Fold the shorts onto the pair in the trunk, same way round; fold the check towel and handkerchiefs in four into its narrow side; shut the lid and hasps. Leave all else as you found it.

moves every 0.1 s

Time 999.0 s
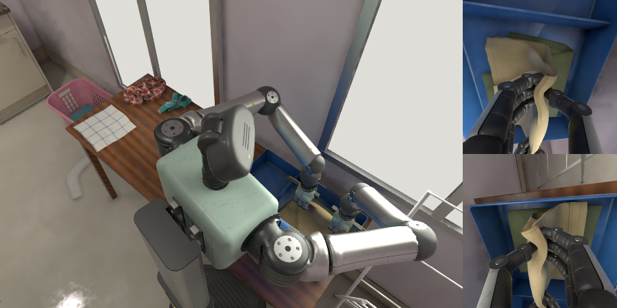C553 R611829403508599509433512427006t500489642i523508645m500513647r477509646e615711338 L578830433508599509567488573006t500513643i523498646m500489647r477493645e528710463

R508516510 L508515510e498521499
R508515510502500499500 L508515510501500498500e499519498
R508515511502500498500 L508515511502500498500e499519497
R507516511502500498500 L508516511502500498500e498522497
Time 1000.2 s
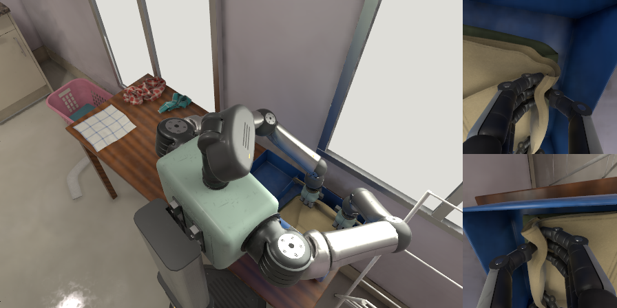C553 R623849415513598515434519428006t500489642i523508645m500513647r477508646e610727349 L589850446513598515566480572006t500513643i523498646m500489647r477493645e526731458

R503505504501500499500 L503505504e500508494
R501504503 L501504503e499509496
hold
hold
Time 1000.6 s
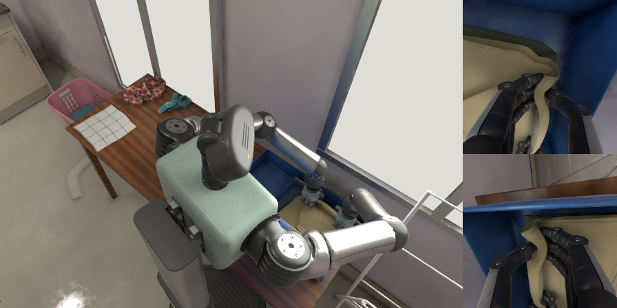C553 R624850417513598515434520428005t500489642i523508645m500512647r477508646e609729350 L591851447514598515566479572006t500513643i523497646m500489647r477493645e526734457

L499500501
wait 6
Rt500513494i500495498m500489496r500492496 Lt500486494i500508496m500510496r500506497
R500499500t500502498i500504500m500498498r500502499 L499499501t500497498i500496499m500500498r500496500
R500498501t500487502i500516502m500511500r500515501 L499498501t500512501i500480501m500487500r500483501
R499498501t500479503i500520502m500517500r500518501 L499498501t500519502i500475501m500482500r500482501
R498498500t500478502i500521501m500518500r500521500 Lt500521502i500476500m500481500r500479501
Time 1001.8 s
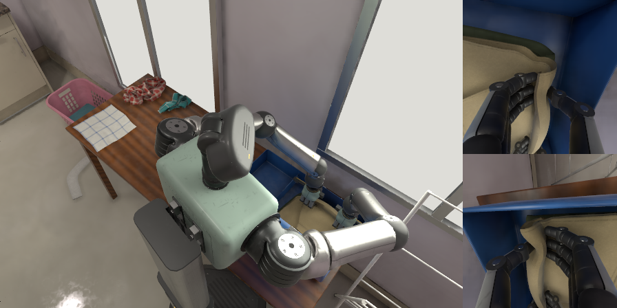C553 R624850417514598515434521428021t500481644i523519646m500520646r477518647e609729351 L591851448514598515566479572022t500520643i523483647m500480646r477482646e526733457

R498497499500500499500t500482501r500514500 L498498500501500500500i500486500m500489501r500487501
R499497499t500493500i500510500m500509500r500510500 L498497500t500506501m500493501
R499498500r500507500 Lm500495500r500495500
R499498500t500502500i500501500 L499498500t500499500m500496500r500496500
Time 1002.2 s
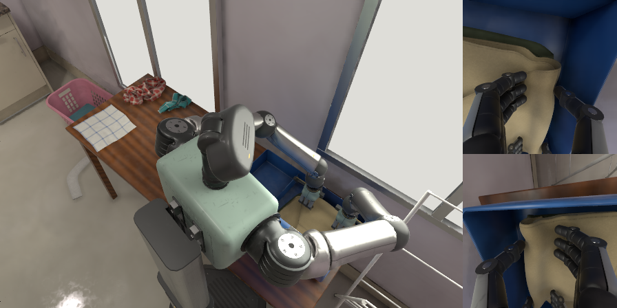C553 R624849417514598515434521428048t500466645i523533646m500532646r477532646e609728350 L591850448514598516566479572046t500533645i523470647m500469647r477470647e526733457

R499498501i500498500 L499498500
R499497500i500497500m500501500r500501500 L499497500
Rm500498500 Lm500499500
R499498500m500497500r500499500 Lm500501500
